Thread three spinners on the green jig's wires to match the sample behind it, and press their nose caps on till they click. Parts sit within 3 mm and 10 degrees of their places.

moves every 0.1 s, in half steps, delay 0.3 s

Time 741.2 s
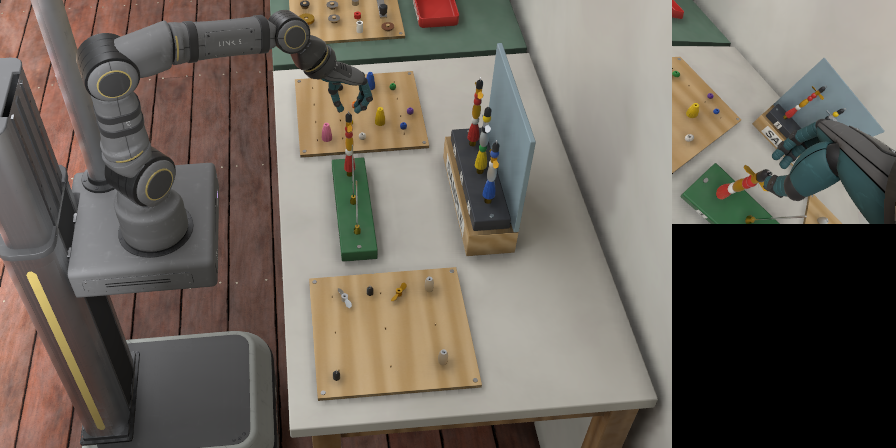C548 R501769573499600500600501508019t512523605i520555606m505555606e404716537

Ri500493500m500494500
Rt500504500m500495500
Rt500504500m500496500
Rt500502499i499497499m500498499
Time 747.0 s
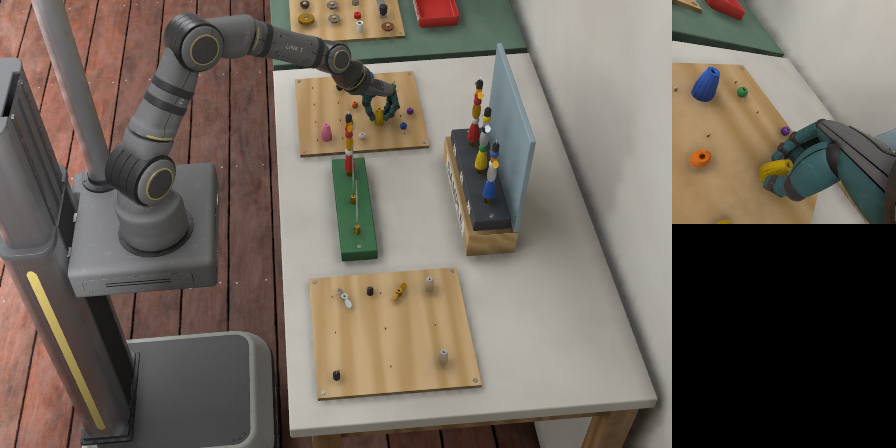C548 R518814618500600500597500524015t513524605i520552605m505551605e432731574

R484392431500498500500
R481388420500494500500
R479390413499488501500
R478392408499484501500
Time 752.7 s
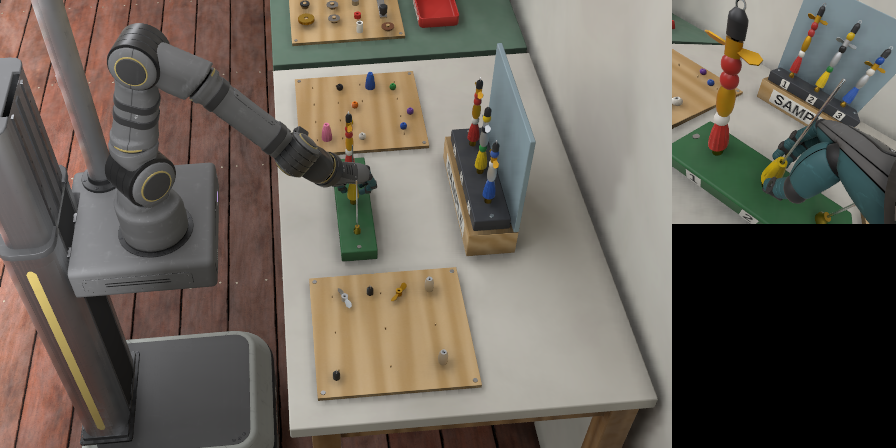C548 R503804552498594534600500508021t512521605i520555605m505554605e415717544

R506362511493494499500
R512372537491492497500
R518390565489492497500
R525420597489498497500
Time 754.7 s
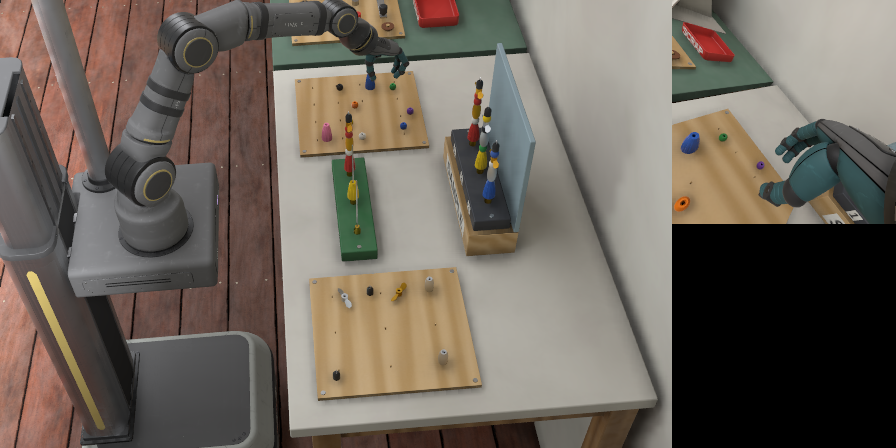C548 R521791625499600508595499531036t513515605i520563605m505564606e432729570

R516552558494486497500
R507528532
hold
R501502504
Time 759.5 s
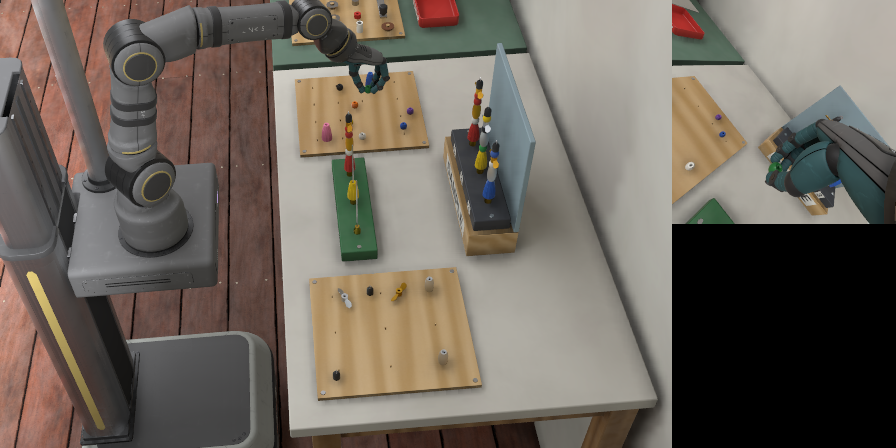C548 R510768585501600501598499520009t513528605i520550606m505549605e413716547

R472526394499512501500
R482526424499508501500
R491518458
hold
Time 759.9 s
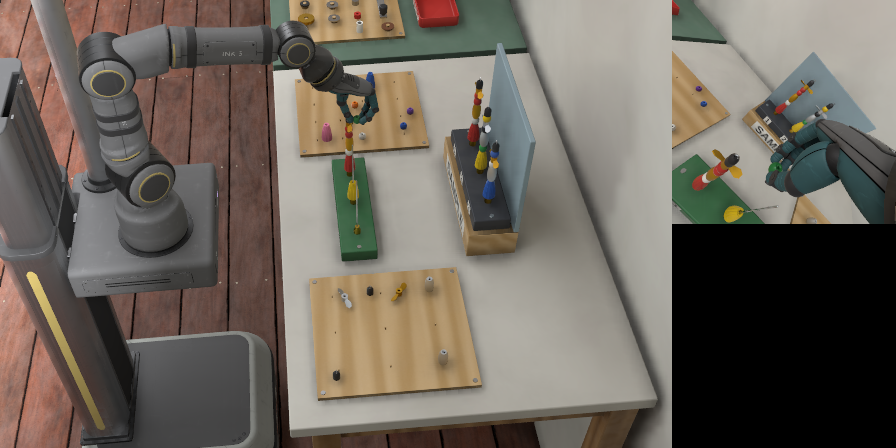C548 R504768560501600500599499510009t513528605i520550606m505549605e403716538

R500502494500502500500
hold
R501500499
hold
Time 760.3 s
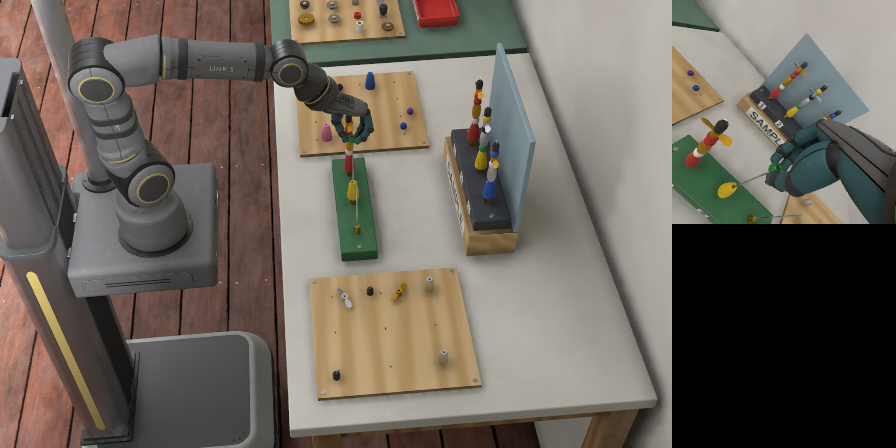C548 R502771553500600500600500508009t513528605i520550606m505549605e399716535

hold
hold
hold
R503502500
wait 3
R500508500
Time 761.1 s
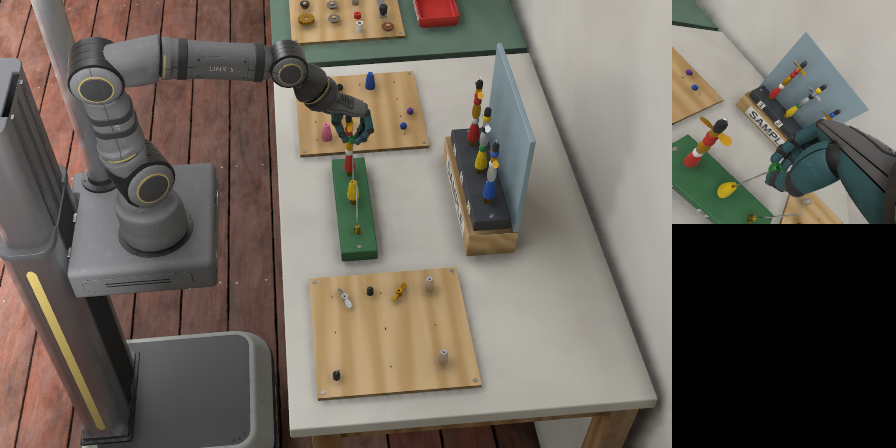C548 R502771552500600500600500507009t513528605i520550606m505549605e399716535

R499516499
R500530497
R501540496504500501500
R501550496517500503500
R501554493531500502500
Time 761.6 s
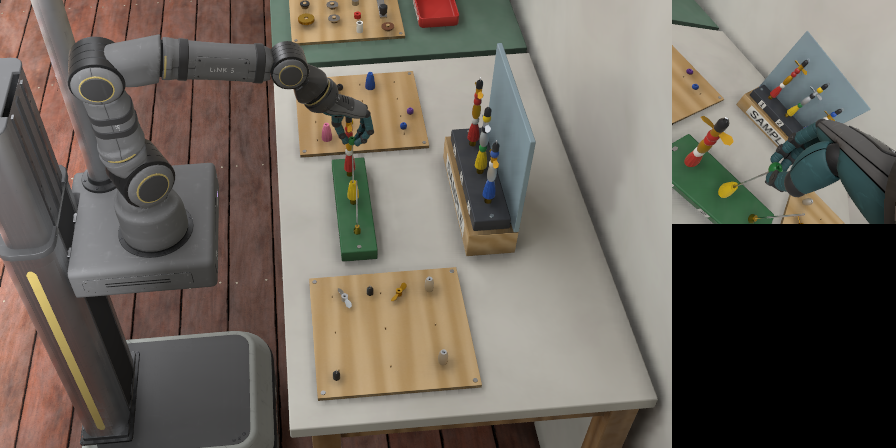C548 R502772553500600500600500507009t513528605i520550606m505549605e399716535

R501556493541500504500e517500483
R501558493544500504500
R501560493540500502500
R503564494531500500500
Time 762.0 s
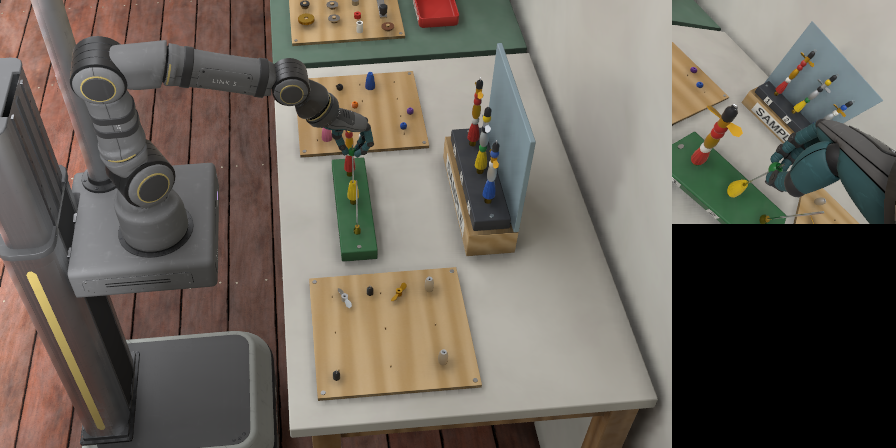C548 R502780552499600508600500507009t513528605i520550606m505549605e401716535

R501560496520500500500
R501554499
R501534499
hold
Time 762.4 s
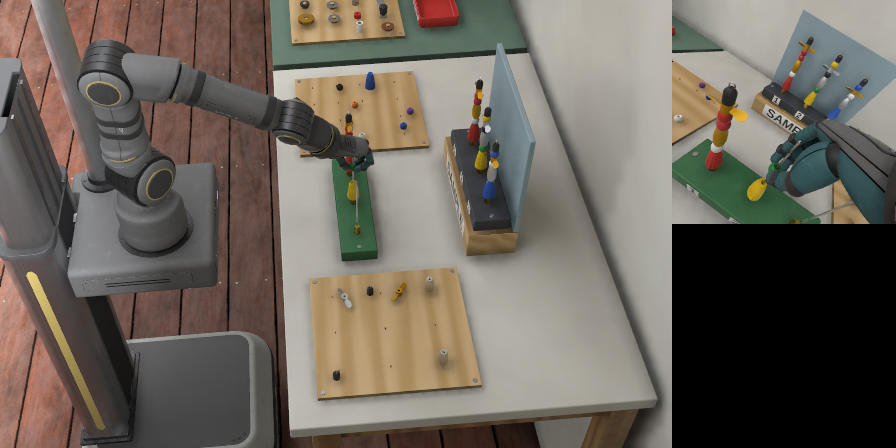C548 R502790552497595531600501508008t513529604i520550606m505549605e405716534

hold
hold
hold
R501502499t500502500i500499500m500499500
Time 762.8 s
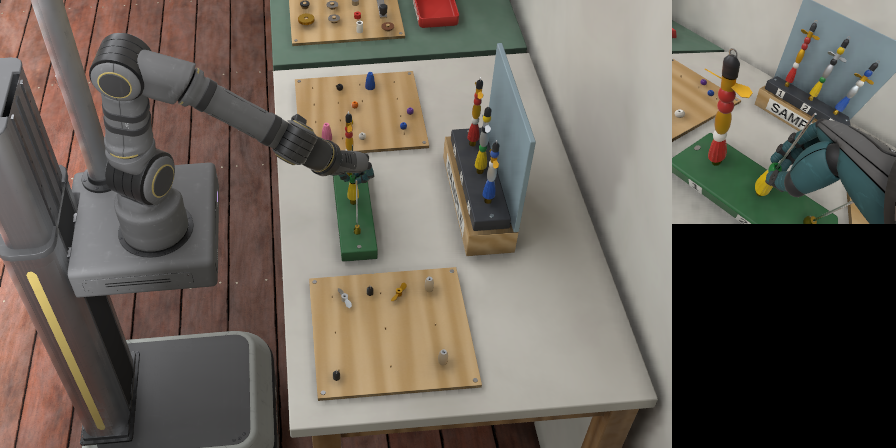C548 R502797552497594535600500508008t513529604i520550606m505549605e409716537

Rt501500500i500500501m500499500
Rt500499500i500501500m500501500
R500502500t500498500i500502500m500502500
Rt499498500i500503499m500503500
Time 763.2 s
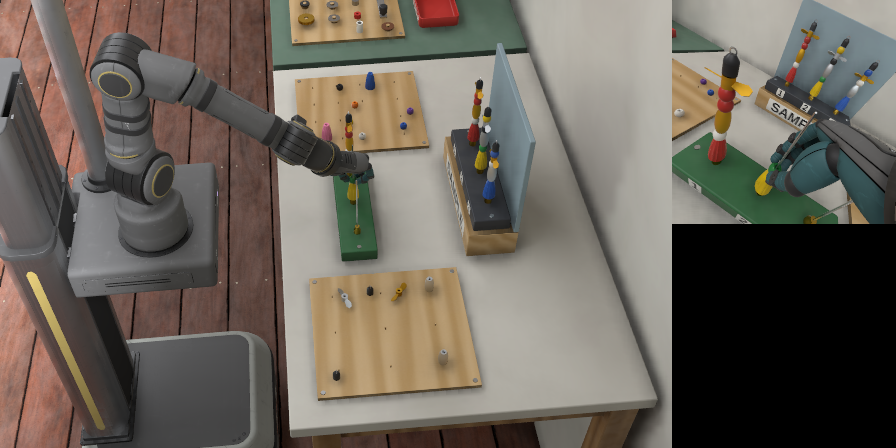C548 R502797552497594535600500508009t513528605i520550606m505549605e409716538

R500496500t500497500i500503500m500504500
R500478500t500492500i500508500m500508500
R501456499t500489500i500511500m500512500
R503422497497502500500
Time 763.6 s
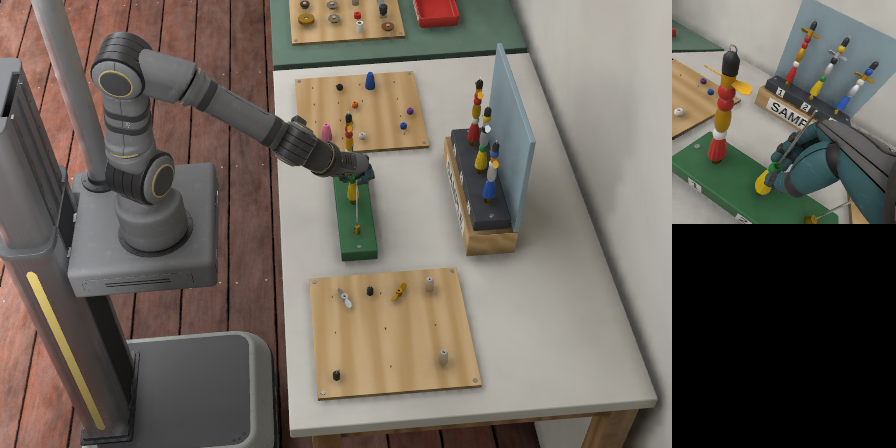C548 R502797552497594535600500508013t513526605i520552606m505551606e410716538

R507396490494502500500
R522392466490508499500
R539410437486516500500
R557450410484526502500
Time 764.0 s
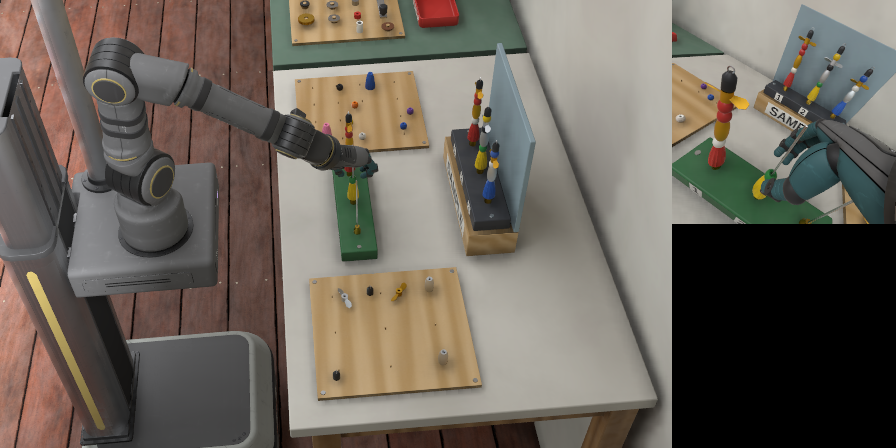C548 R502793552497594535600500508030t513518605i520561606m505561606e406716534

R567488397483534503500
R571520390482534502500
R571540390482526502500
R569554392482512502500
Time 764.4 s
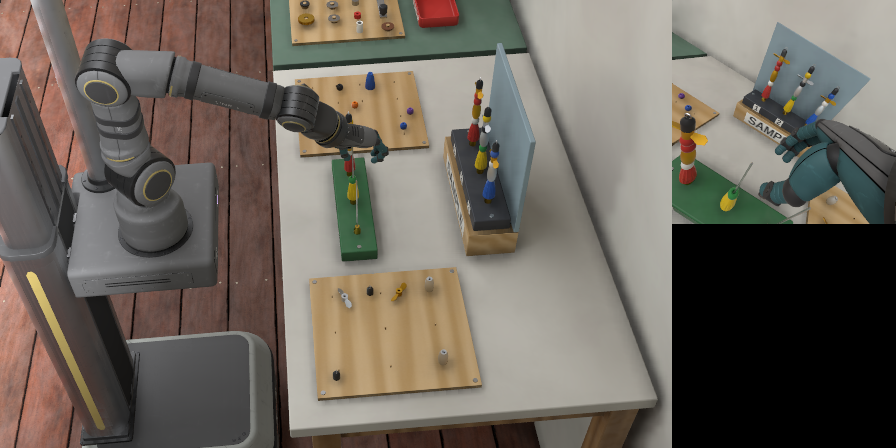C548 R507776544500596528600500500037t513515605i520564606m505564606e405716535

R568568396482498502500
R564580400482486502500
R560590405482478499500
R555596412482478499500
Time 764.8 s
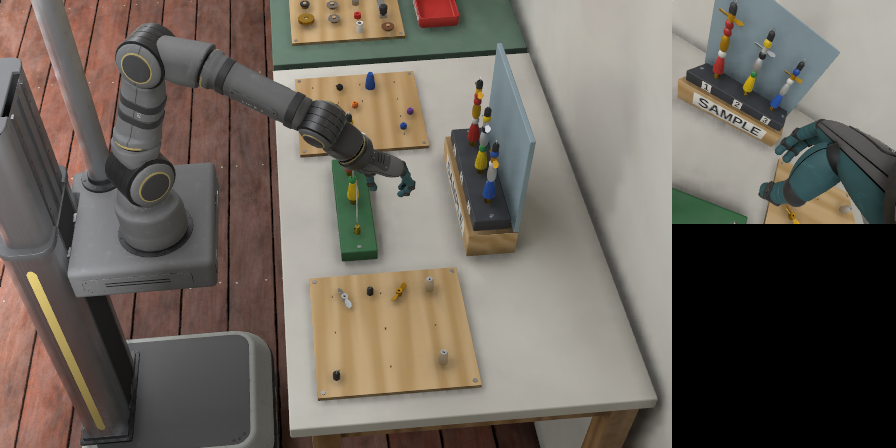C548 R519781525502598518599501484037t513515605i520564606m505564606e421718547

R551596419483482497500
R540582436486488500500
R529562456490494499500
R515536476
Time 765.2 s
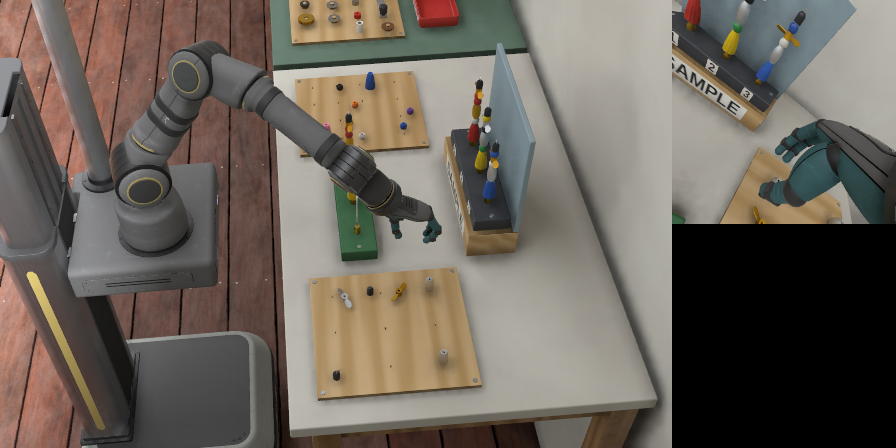C548 R530795509500600507600501494037t513515605i520564606m505564606e441727546

hold
hold
hold
hold
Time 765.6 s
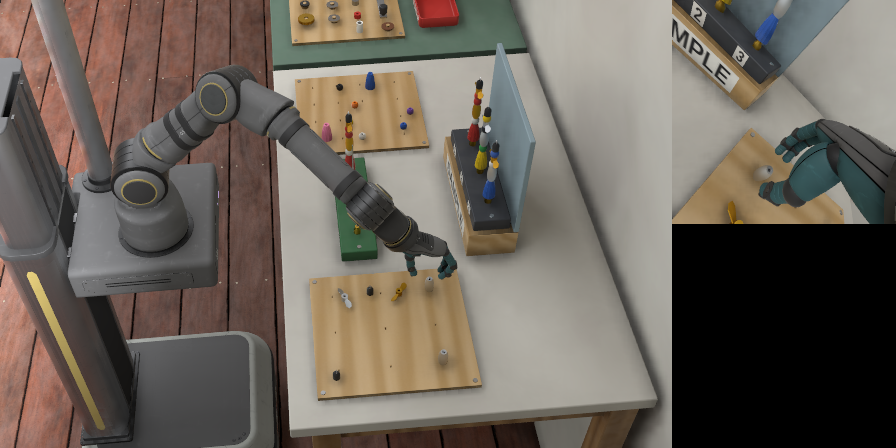C548 R535807500499600501600501499037t513515605i520564606m505564606e450735541

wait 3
R500498500
hold
hold
R503514503t500508500i500493500m500494500
R504528504
R504538504i500493500m500494500e513514507
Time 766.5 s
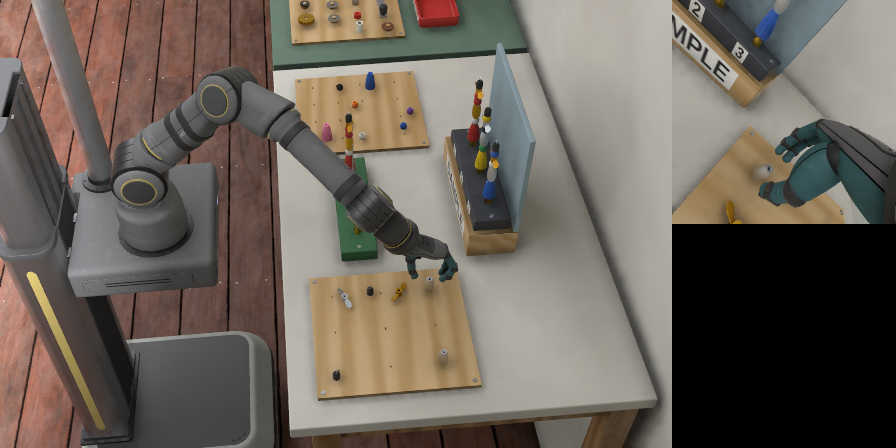C548 R535807499500600501600500499037t513515605i520564606m505564606e450735541

R503536503t500506500i500493500m500494500e511512506
R500526503497500500500t500505500i500493500m500494500e507508504
Rt499505500i500493500m500494500
Rt499506499i500492499m500494499
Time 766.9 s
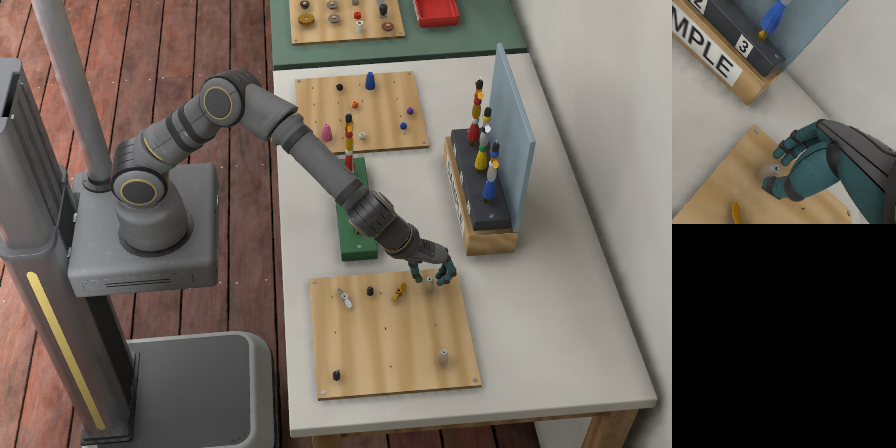C548 R536811500500600501600500499023t513522605i520557606m505558606e451736541

Rt500506499i500492499m500494499
Rt500502499i499497499m500499499
Rt501505499m500498499
hold
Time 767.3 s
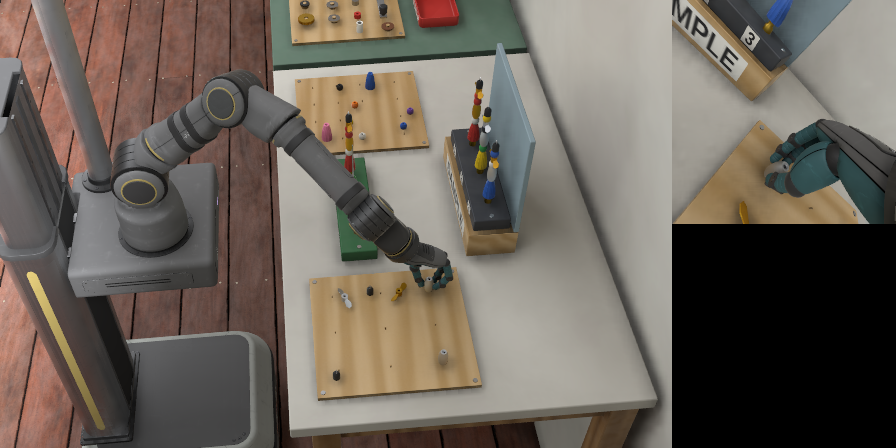C548 R536814500500600499600500499011t512527605i521549606m505552606e452737542

hold
R500480500
R497460506
R485430524
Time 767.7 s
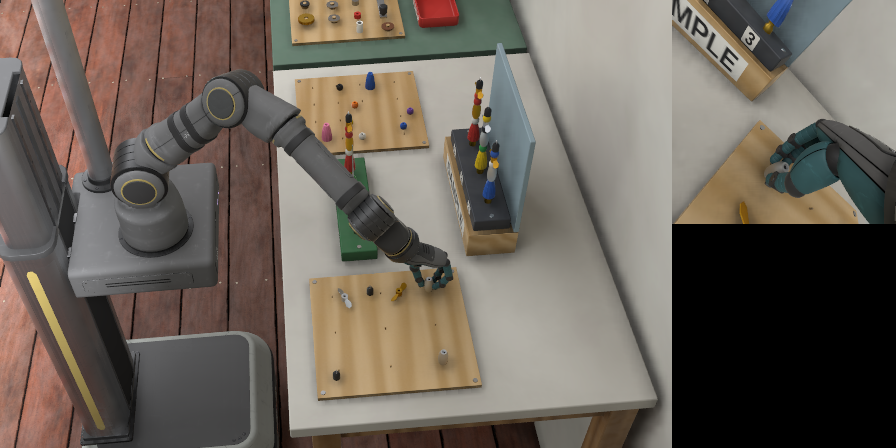C548 R536814500500600499600500499011t512527605i520549606m506551605e452737542

R468410547500498500500
R456398568500496500500
R449398581501494501500
R445402588
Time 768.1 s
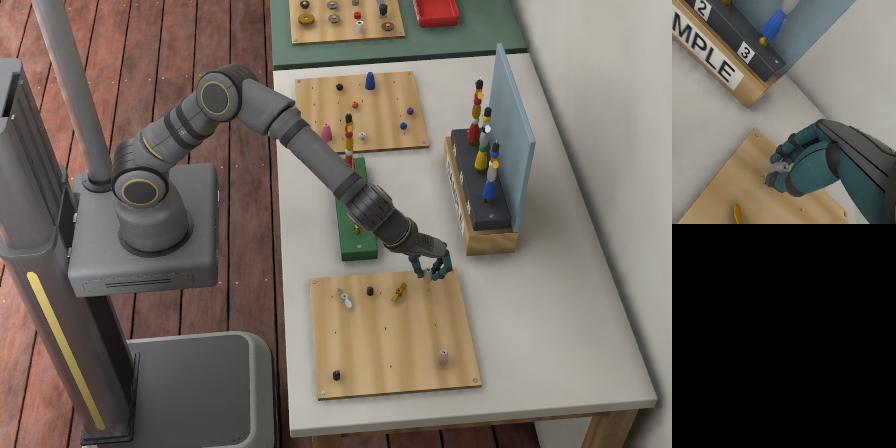C548 R535807502500600499600500499010t513527605i520549606m506551605e450735543

R442406591501496501500
R439410594500496500500
R436414597500496500500
R435424601501494501500
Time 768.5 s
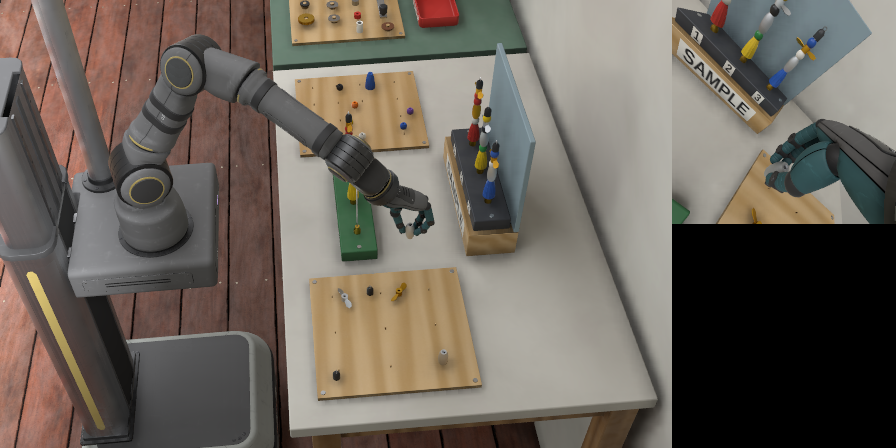C548 R526790516500600499600500502010t513527605i520549606m506551605e436724548

R433434605
R432448607501494501500
R432456607
R443468590500496500500
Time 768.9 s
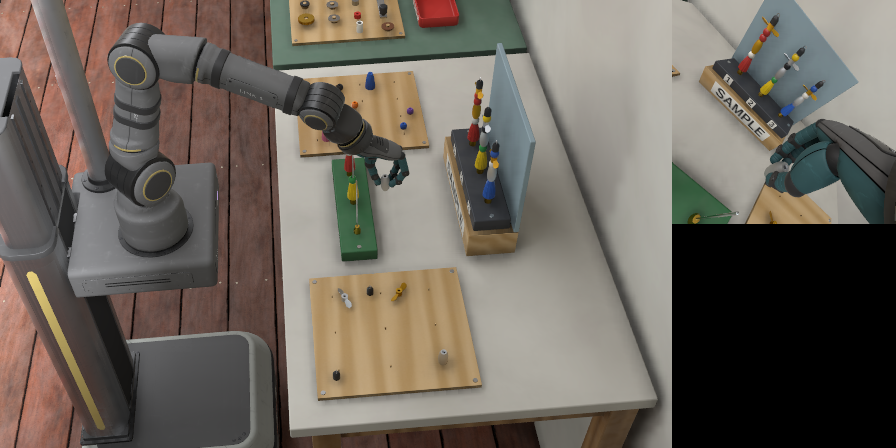C548 R515776532500600500600500504010t513527605i520549606m506551605e416717545

R457482567
R476492538
hold
hold
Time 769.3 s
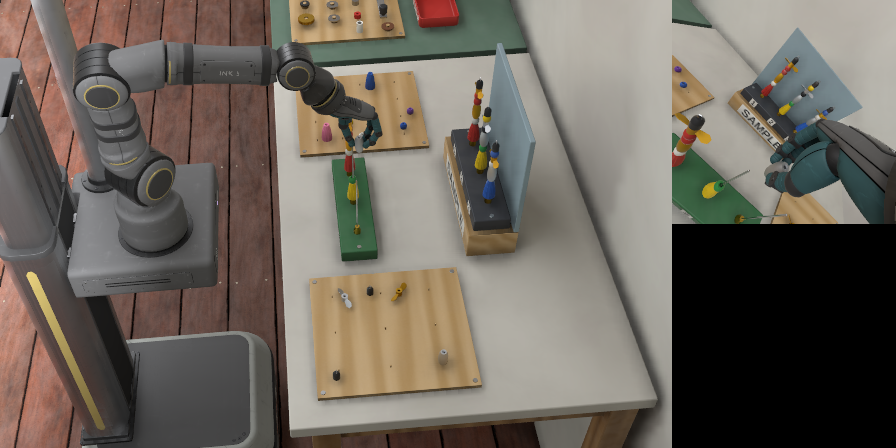C548 R504769549500600500600500507010t513527605i520549606m506551605e402716532

R500500500
hold
hold
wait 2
R503502500
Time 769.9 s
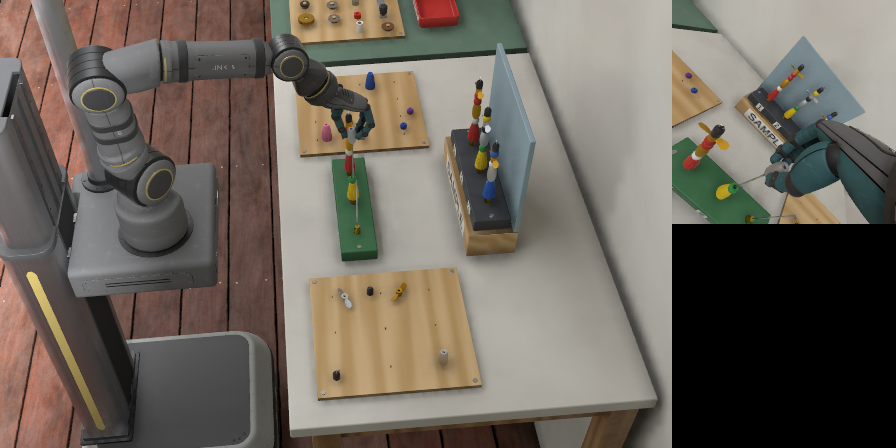C548 R502768553500600500600500507010t513527605i520549606m506551605e400717531

hold
hold
R501500499
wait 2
R501508499
R499518499
R500534500
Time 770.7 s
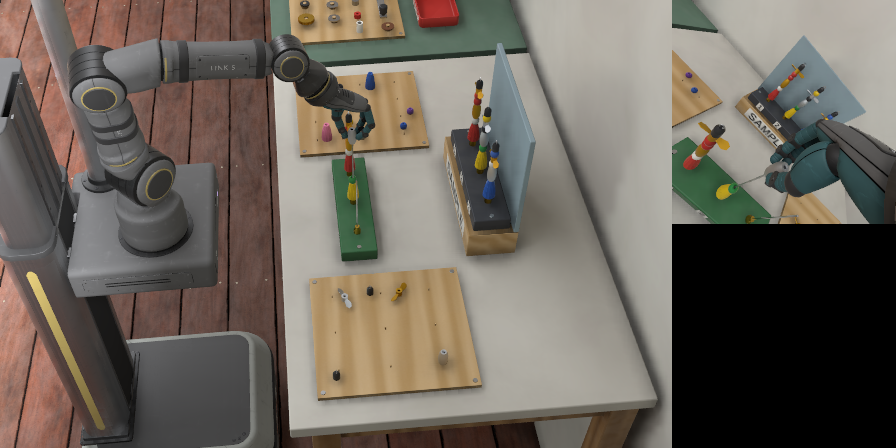C548 R502768553500600500600500507010t513527605i520549606m506551605e400717531

R501548499
R501572499
R501588499
R501586499
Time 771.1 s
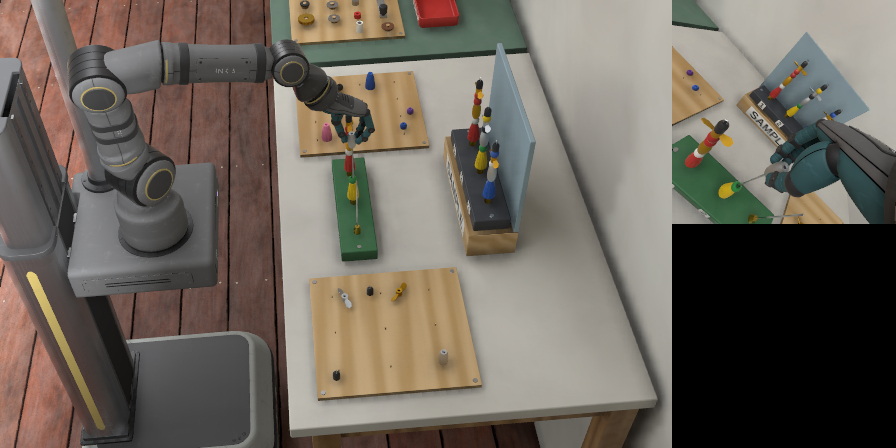C548 R502771553500600500600500507010t513527605i520549606m506551605e400717531

R501570499
R500542500
hold
hold
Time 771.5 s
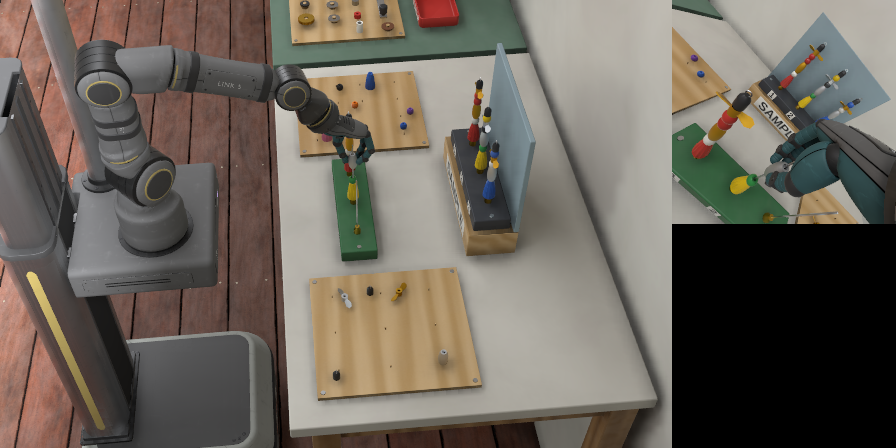C548 R502786553500600500600500507010t513527605i520549606m506551605e402716533

R501500499
hold
R501500499
Rt500502500i500499500m500499500
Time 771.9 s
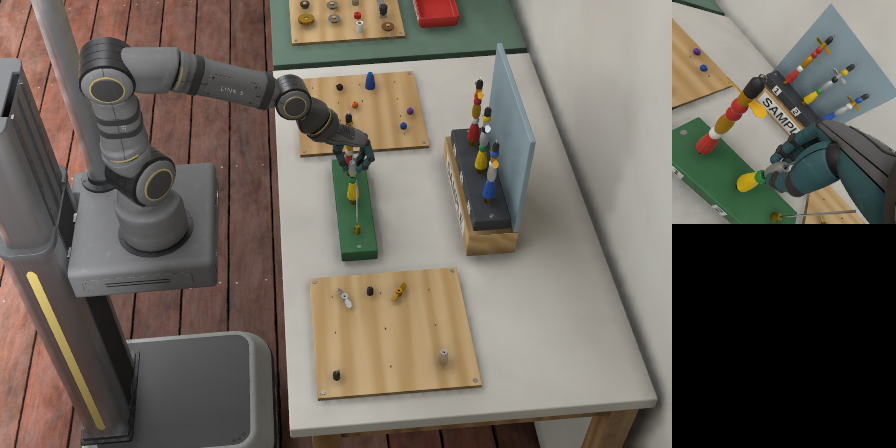C548 R502790553500600500600500507010t513527605i520549606m506551605e404716535

R501502499t500501500i500500501m500499500
Rt500499500i500501500m500501500
R501504499t500498500i500502500m500502500
R500502500t500498499i500503499m500503499
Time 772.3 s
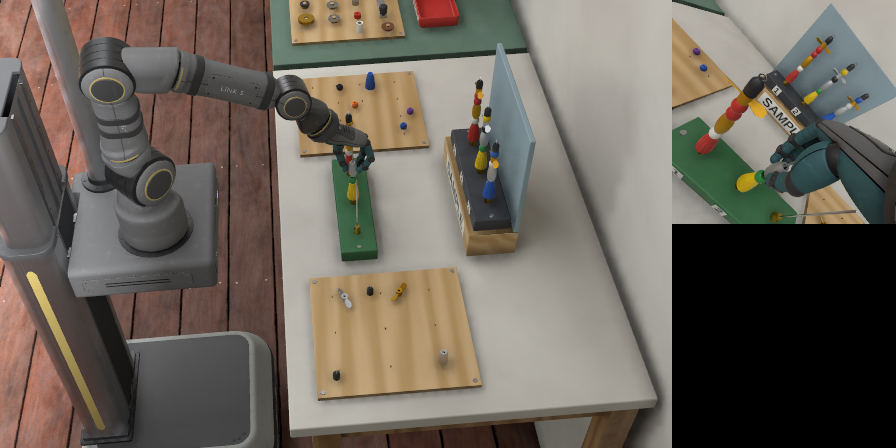C548 R502790553500600500600500507011t513527605i520549606m506552606e404716535

R500498500t500497500i500503500m500503500
R500486500t500493500i500509500m500508500
R501468499t500490500i500512500m500511500e491502483
R502440507500498500500i500510499m500507499
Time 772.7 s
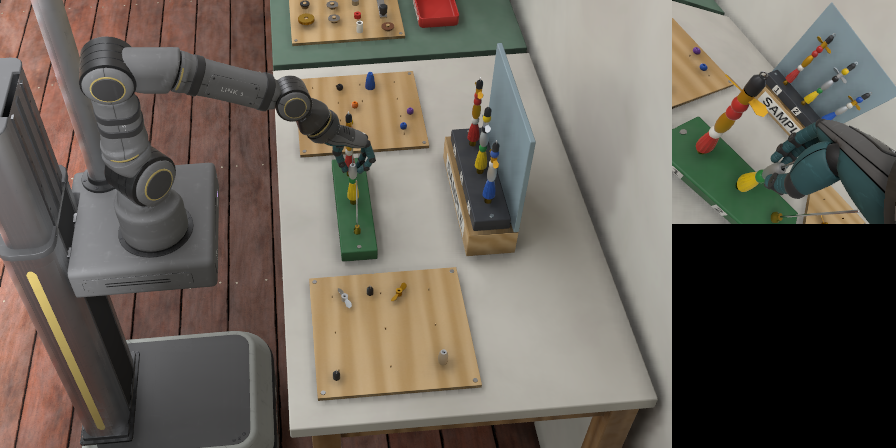C548 R502790553500600500600500507015t512525605i520552606m506554605e404716535

R500410523500496500500m500503499
R498402551500492500500m500501500
R494418586500490500500
R493450616500490500500
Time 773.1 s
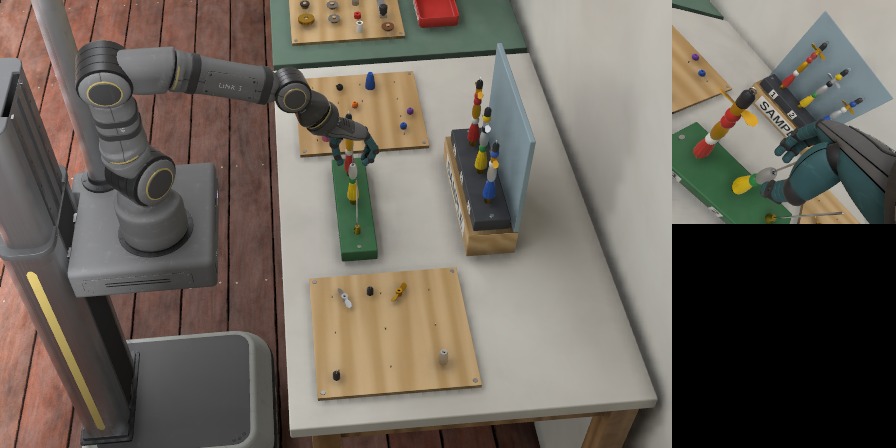C548 R502784553500600500600500507035t512516605i520563605m506563605e403716533

R493484633500490500500
R493508639500490500500
R493524639500490500500
R492536637501490501500
